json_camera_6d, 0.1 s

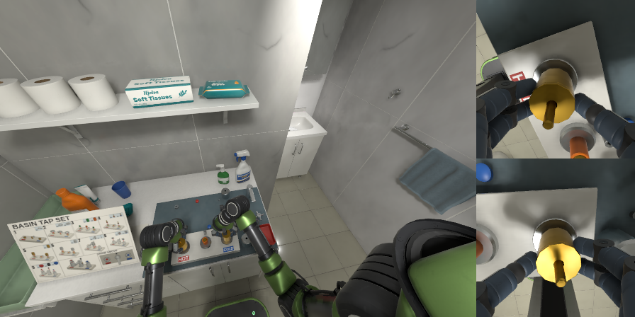R -58 358 755, 5 72 69, 97 -20 14, 32, tips 0 -24 145, 12 25 147, -12 26 146. L -260 385 728, -1 76 65, 23 -63 75, 32, tips 0 24 145, 12 -26 146, -12 -25 146. Base. Camera 1792, 0 -73 -69
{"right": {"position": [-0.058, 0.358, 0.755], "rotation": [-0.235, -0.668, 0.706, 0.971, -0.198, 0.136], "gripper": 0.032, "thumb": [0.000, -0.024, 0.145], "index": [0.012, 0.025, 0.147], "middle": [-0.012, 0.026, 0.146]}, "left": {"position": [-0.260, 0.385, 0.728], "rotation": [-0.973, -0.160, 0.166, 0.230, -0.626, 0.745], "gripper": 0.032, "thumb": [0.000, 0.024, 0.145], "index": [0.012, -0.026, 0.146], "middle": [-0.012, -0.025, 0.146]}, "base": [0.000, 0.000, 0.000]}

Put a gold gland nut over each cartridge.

{"right": {"position": [-0.057, 0.358, 0.755], "rotation": [-0.080, -0.690, 0.720, 0.997, -0.054, 0.059], "gripper": 0.017, "thumb": [0.000, -0.006, 0.139], "index": [0.012, 0.009, 0.141], "middle": [-0.012, 0.009, 0.142]}, "left": {"position": [-0.261, 0.387, 0.726], "rotation": [-0.907, -0.290, 0.304, 0.420, -0.621, 0.661], "gripper": 0.017, "thumb": [0.000, 0.003, 0.138], "index": [0.012, -0.006, 0.139], "middle": [-0.012, -0.005, 0.139]}, "base": [0.000, 0.000, 0.000]}
